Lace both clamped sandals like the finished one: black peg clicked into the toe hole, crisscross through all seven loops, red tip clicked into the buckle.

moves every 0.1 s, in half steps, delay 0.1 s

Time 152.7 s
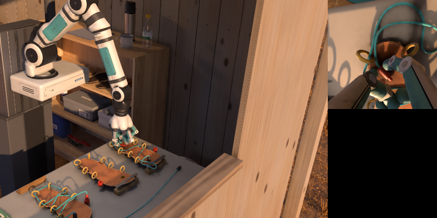C525 R470733641500600500599500484037t500525607i513496647m516522608r484522608l487496647e426580661

Rt500500502i497501500l503501500
Ri497501500l503501500
Rt500500499i497501500
Rt500499499i497501500l503502500
Rl504502499
Rt500500499i496501499l505502498
Ri495502498l507502497
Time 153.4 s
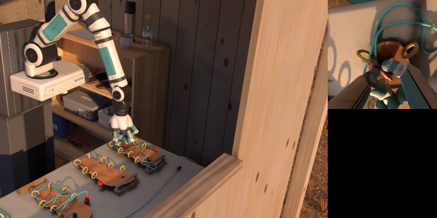C525 R470733641500600500599500484037t500525607i511497648m516522608r484521608l489497649e426580661

Ri493502497l508502496
hold
hold
R499498498
hold
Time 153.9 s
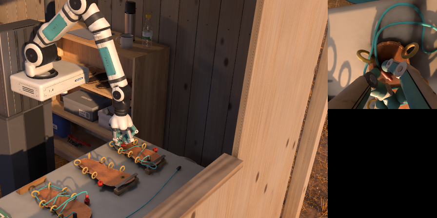C525 R469733641500600500599500484037t500525606i511497649m516522608r484522608l489497649e426580661

R499494498
R497490500
hold
R496496501
R497498500
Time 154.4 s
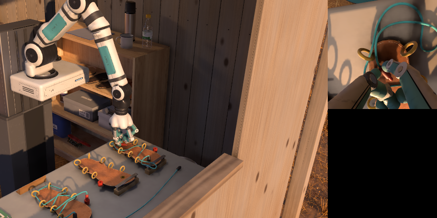C525 R470731641500600500599500484037t500526606i511498649m516522608r484521608l489498648e425579662

hold
R497496500500498500500
R490482507497494500500
R482468513497486500500
R475470517494470499500
R470484516491458501500
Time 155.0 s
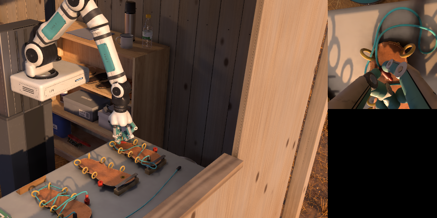C525 R468728642500600499599500489037t500525606i511498649m516522608r484522608l489498648e422577664

R470496516490454500500
R473502517490452500500
R475508520492454499500
R482516523492460499500
R493522522493474497500
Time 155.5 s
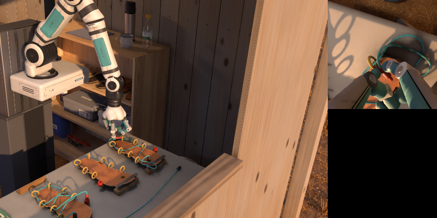C525 R461728647503599491594500534037t500526606i511498649m516522608r484522608l489498648e419573669

R504524519
R505516511
hold
R497498500
hold
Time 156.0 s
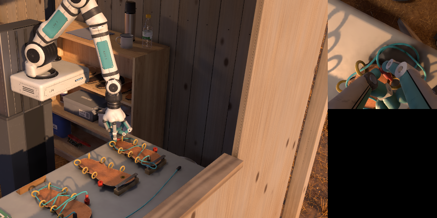C525 R462732651505599489591500541037t500525606i511498649m516522608r484522608l489498648e422575670

hold
hold
R500498503496502498500
R502498506492506496500
R503498508491508494500
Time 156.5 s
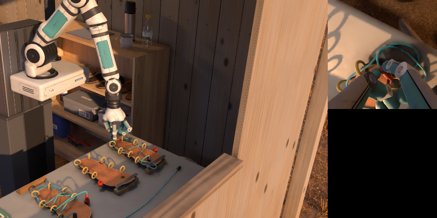C525 R462732651506599486592500539037t500526606i511498649m516522608r484522608l489498648e423575671

R502500506491510494500
R502500506490510497500
R503500508490510497500
R506500508487516495500
R505500511484524494500
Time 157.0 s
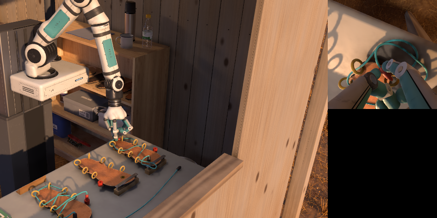C525 R464732653508597476596500530037t500525606i511498649m516522608r484522608l489498648e425576676

R508500511481528494500
R508500511481530494500
R509500509485530496500
R510502508487530499500
R513502505488528501500
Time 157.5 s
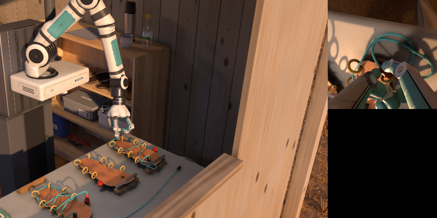C525 R466733655503592461600499506037t500526606i511498649m516522608r484522608l489498648e429578682

R512502504490526500500
R507500503493516500500
R498500501497506500500
R497498500
hold
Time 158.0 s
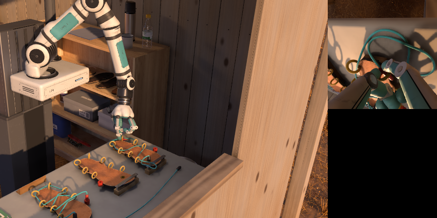C525 R468733656497589455600499491037t500525606i511497649m516522608r484522608l489498648e433582685

hold
hold
Ri504499500l496499500
Rt500500501
hold
Rt500500502i502499501
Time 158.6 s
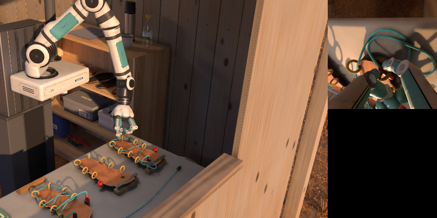C525 R468733656497589455600499491037t500526607i514496649m516522608r484522608l486497648e433582685

Ri501499500l499499500
Ri502499500l499499500
Rt500499499i503498500l498498500
Ri503499500
Ri501499499
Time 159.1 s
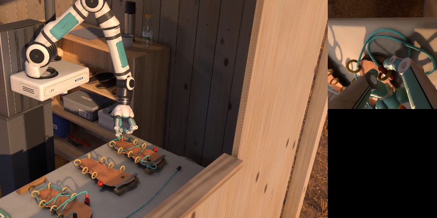C525 R468733656497589455600499491037t500525607i517495649m516522608r484521608l484495648e433582685

Rt500500499l499499499
Ri499500499l500500499
Rt500500501i499500499
R498496501l501500499
R497486507496498501500t500500502
R500476510490496502500t500500502
R511480509489496505500
R525490507491496509500t500500499
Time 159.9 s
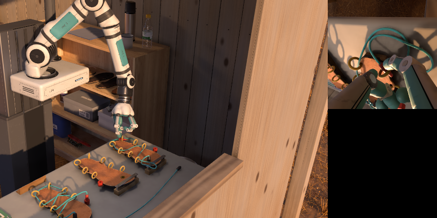C525 R469730657497587451600500493037t500525608i516495647m516522608r484522608l485495647e432581688

R529502504492492510500
R524510500493486507500
R513516494496490505500
R501520487498496501500
R497518485t500500501
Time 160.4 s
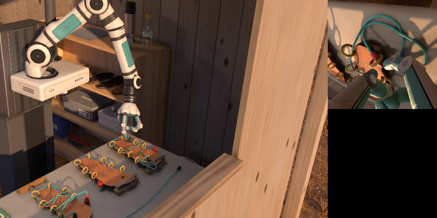C525 R475732657494584446600507500037t500525607i516495647m516522608r484522608l485495646e438586689

R498512490
Rt500500502
R497500500
hold
Rt500499499
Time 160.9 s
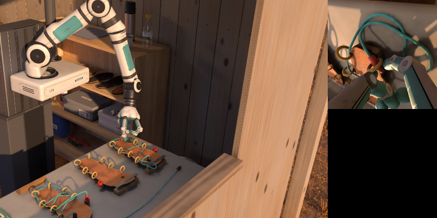C525 R475735655495584446600506500037t500526608i516495647m516522608r484522608l485495646e439588688

Ri497501500l503501500
hold
Rt500500499i497501500l503501500
Ri497501500l503501500
Rt500500501i497501500l503501500
Ri497501500l503501500
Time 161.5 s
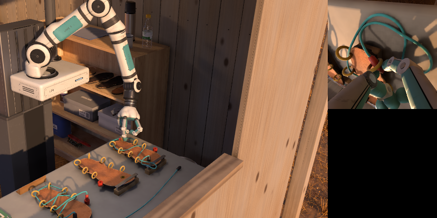C525 R475735655495584446600506500037t500525607i512496647m516522608r484521608l489496647e439588688

Rt500500502i497501500l503501500
Rt500500502i497501500l504501499
Ri497501499l504501499
Rt500500499i496501499
Ri494501497l504500499
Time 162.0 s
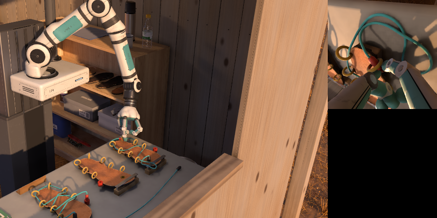C525 R475735656495584446600506500037t500525608i511497648m516522608r484522608l490497648e439588688

Ri493501497l505500498
Rt500500499i492501496l507500497
R498498497502502499500
R499496496510508493500
R503492493517516486500
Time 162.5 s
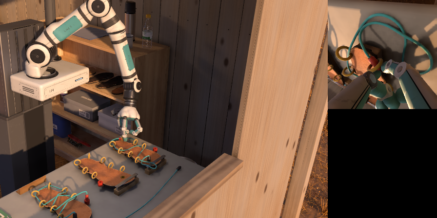C525 R475735655495585447600506499037t500525606i509497648m516522608r484521608l490497648e439588688

R503490490520520483500
R504492492520520483500
R504492492518520485500
R503492490517522486500
R502494489518522487500
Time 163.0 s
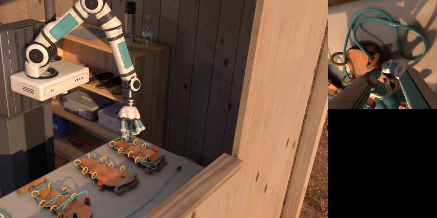C525 R477733654499593463598493481037t500525606i509497648m516522608r484522608l490497648e434583682

R500494490518520487500
R500494490515520487500
R499494491515522490500
R498494490513524491500
R498496490512524489500
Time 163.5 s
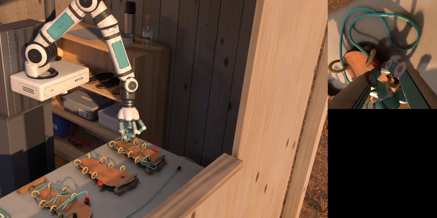C525 R477732651504597477590487458037t500525606i509497648m516522608r484522608l490497648e430580675

R496496488513524491500
R495496486511526492500
R497498485511526492500
R495498486511526492500
R494498487508526494500
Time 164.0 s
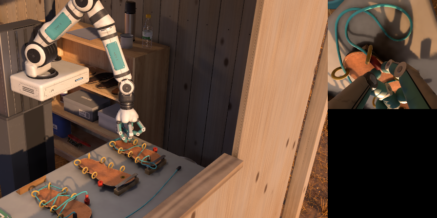C525 R477732648507599487576486437037t500525606i509497648m516522608r484522608l491497648e428579670

R493496490505528497500
R493496490503528498500
R495496489502528496500i498500498l502501498
R495498489502528496500t500500501i498499498l502502498
R495498489502528496500i497499498
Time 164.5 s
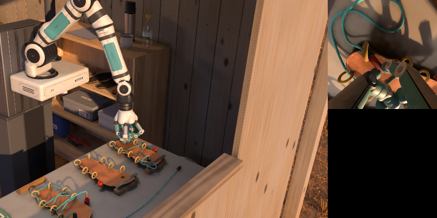C525 R476731646507599488559486420037t500525606i509498647m516522608r484522608l490497648e427579669

R494498485502528496500t500500502i495499498l505502497
R495498479500528497500t500500502i493499497l507502496
R496498476499528498500i494499498l508501496
R497498478497526500500
R495496479497526500500
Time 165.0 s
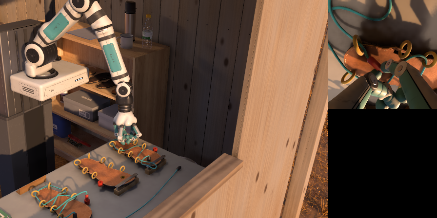C525 R475731641506599487536485408037t500526608i509497647m516522608r484522608l491498647e426579666

R495498479498524501500
R495504489500516500500
R494508499
R495506503
hold
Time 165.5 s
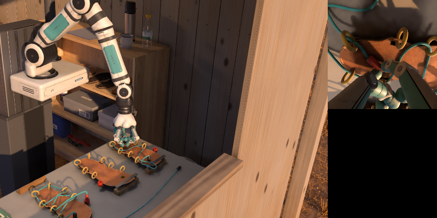C525 R475733638504599485523485404037t500526608i509496648m516522608r484521608l491498647e428580665

hold
hold
hold
Rt500499499i503499500l496499500
hold
Ri503499500
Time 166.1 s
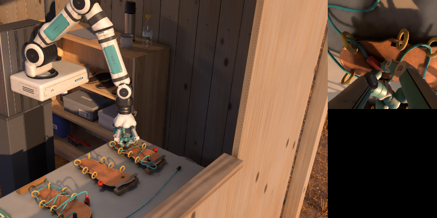C525 R475733638504599485523485404037t500525608i510496648m516522608r484521608l490497647e428580665

Ri504499500l497499500
Rl497498500
Rt500500501i503499500l497498500
hold
Rt500500502i501500499
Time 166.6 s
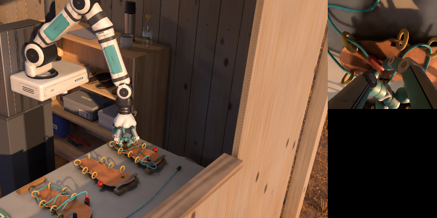C525 R475733638504599485523485404037t500525608i515495647m516522608r484521608l486495647e428580665

hold
Rt500500499
hold
Rt500500498
R498498501
R495498511507498503500
R492496520515496504500t500500501
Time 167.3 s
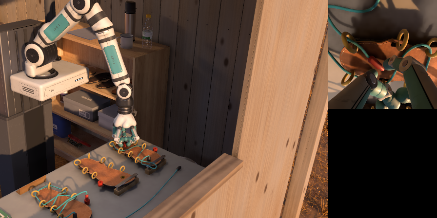C525 R475733640503599487523487404037t500525606i515495646m516522608r484521608l485495647e428580665

R492494523521496505500
R492496523521498505500t500500502
R494502516512498504500t500500502
R496506505
Rt500500499
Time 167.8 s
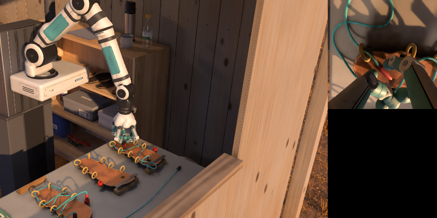C525 R473733644500600499526499403037t500525608i515495646m516522608r484522608l485495647e428581664

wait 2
Ri497501500l503501500
hold
Rt500500501i497501500l503501500
Ri497501500l503501500
Rt500500502i497501500l503501500
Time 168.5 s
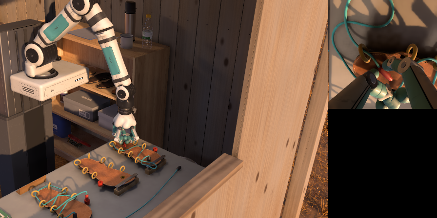C525 R473733644500600499526499403037t500525607i513496647m516522608r484522608l487496647e428581664

Ri497501500l503501500
Ri497502500l503501500
Rt500499499
Ri497502499l503501499
Ri496501499l504502499
Rt500500499l505502498
Rl506501498
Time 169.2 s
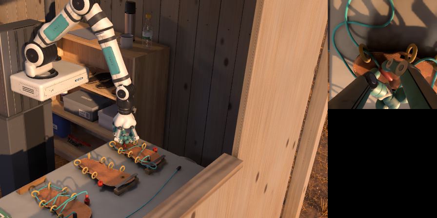C525 R473733644500600499526499403037t500525607i511497648m516522608r484521608l489497648e428581664

hold
hold
R497498500
R497494500
R499490498
hold
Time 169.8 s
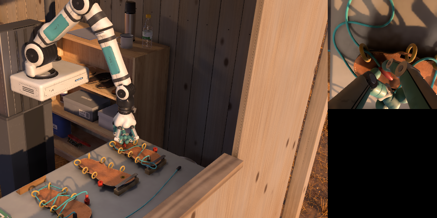C525 R473732644500600499526499403037t500525606i512497649m516522608r484522608l490497649e427580664

hold
hold
R497498507501480502500
R496498515498458504500
R497498517496448505500
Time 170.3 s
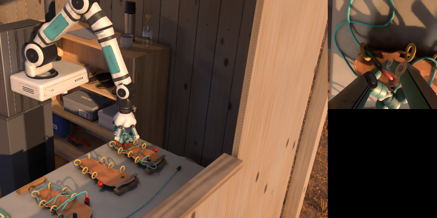C525 R473732645499600500531500405037t500525606i512497649m516522608r484522608l490497649e427580664

R498498514496448505500
R498500511498450504500
R500500510496450505500
R501498509495450503500
R505498507495450503500
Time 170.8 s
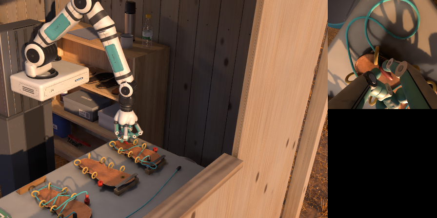C525 R474732649496600494574499433037t500525606i512497649m516522608r484522608l490497649e428580668

R508498504494450502500
R510500503494450502500
R511498505496448501500
R511498502496452501500
R507498500496472501500
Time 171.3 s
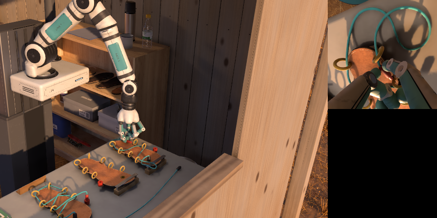C525 R476732650498599489595499470037t500525606i512497649m516522608r484522608l490497649e429580671

R500498500497490500500
R497498500
hold
R500500500498502501500
R507500503488508504500
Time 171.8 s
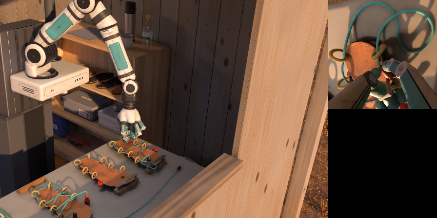C525 R477732650499599486599498483037t500525606i512497649m516522608r484522608l490497649e430580671

R515500504476514504500
R516502506473516504500
R513502505476516504500
R511500502479516505500
R511500502479514505500
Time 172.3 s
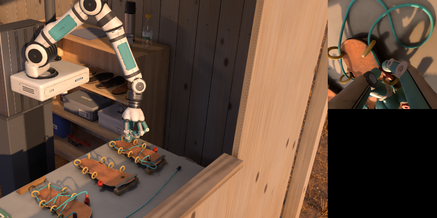C525 R481732651493595470596498472037t500525606i512497649m516522608r484522608l490497649e435584677

R508502501482514505500
R510502500485518506500
R512502499486520505500
R512502499489518505500
R504500499492510503500
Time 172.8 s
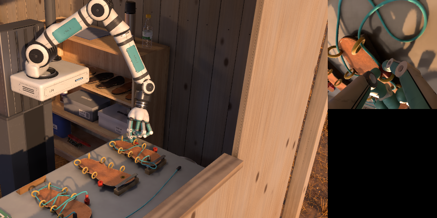C525 R484733650481588456590498456037t500525606i512497649m516522608r484522608l490497649e442592682

hold
hold
Ri500499500l497499500
hold
Rt500500501l497499500
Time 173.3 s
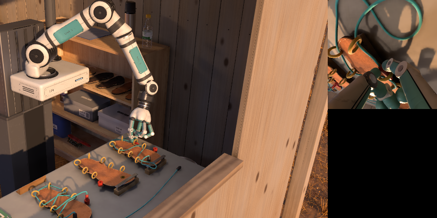C525 R485733650479587455589498454037t500525606i512496649m516522608r484522608l489496649e443593682

Rt500500502i499501500l497499501
Rt500500502l499500501
Rt500500502i499502500l501500500
hold
Rt500500499i500500499
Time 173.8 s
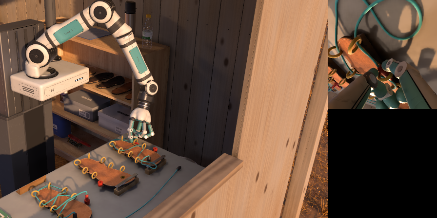C525 R485733650479587455589498454037t500525608i511497649m516522608r484522608l486496649e443593682

hold
Ri502498500l502501499
Ri501499500l503501499
Rl502500499
Ri499500500l501500500
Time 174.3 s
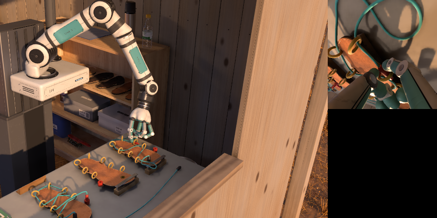C525 R485733650479587455589498454037t500525607i513496649m516522608r484522608l488496649e443593682

Rt500500501
R496498501t500500502
Rl499500500
hold
Rt500499499
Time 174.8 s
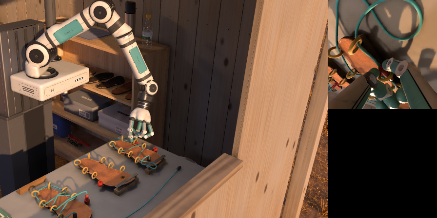C525 R484733651479587455589498454037t500526608i512496649m516522608r484522608l488496649e443593682

hold
Rl501500500
Rt500500499i502499500l498499500
Ri503499500l497499500
Rt500500501
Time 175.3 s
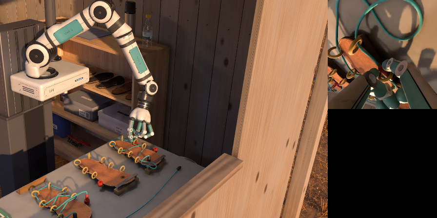C525 R484733650479587455589498454037t500525607i513496649m516522608r484521608l487496649e443593682

Ri504499500l496499500
Rt500500502l497499500
Rt500500502i503499500
Ri501499499l500500499
Rt500500499i500500499l501500499
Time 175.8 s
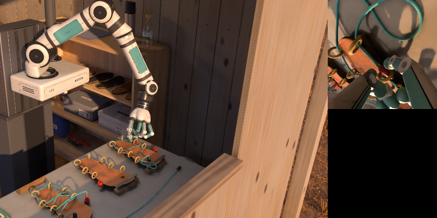C525 R484733650479587455589498454037t500525608i517495649m516522608r484522608l483494649e443593682

Ri499500499l502500498
Ri499500499
Rt500500499l501500499
hold
Rt500500501
hold
R500494503501506502500t500500502
R503490505498516504500t500500502
R508486504496522505500
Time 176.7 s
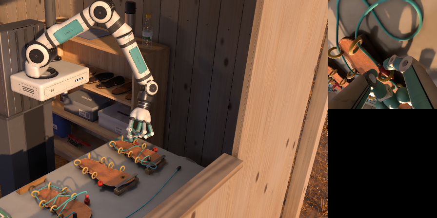C525 R485732651477587456587499451037t500525608i516495647m516522608r484522608l485495647e443593682

R509486506497524507500t500500499
R513488501500518510500t500499499
R521490492500508514500
R524496488501492516500t500500499
R516502491502476513500
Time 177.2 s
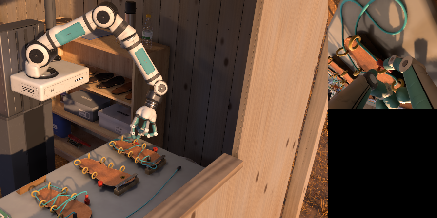C525 R489730651463583458580505440037t500525607i516495647m516522608r484521608l485495647e447600682

R508504497501466509500t500500501
R506504498500462507500
R501510494502472506500t500500502
R493518490t500500502
R489518488500496500500
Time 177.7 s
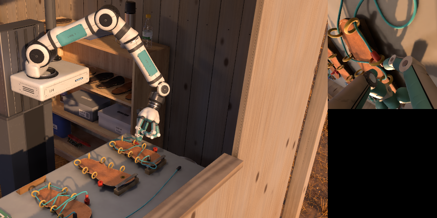C525 R491732649468581450592513463037t500525608i516495647m516522608r484522608l485495647e448601683

R490514490t500500498
R493508493t500499499
Rt500499499i499500500
Rt500500499i499499499
hold
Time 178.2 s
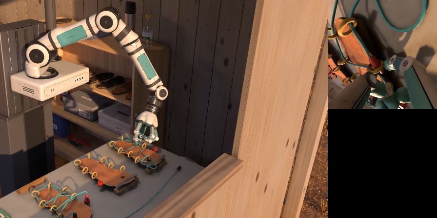C525 R490735648469581450592513463037t500525607i516496647m516522608r484521608l485495647e449602682

Rt500500501i499498499
Ri498498500
Rt500500502i498497500
R497496500t500500502
Ri498498500
R497496500t500500499
Ri497498500
Ri497499499
Rt500500499i496500499l503501500
Ri496500500
Rt500500501i496500500l503501500
Rl503501500
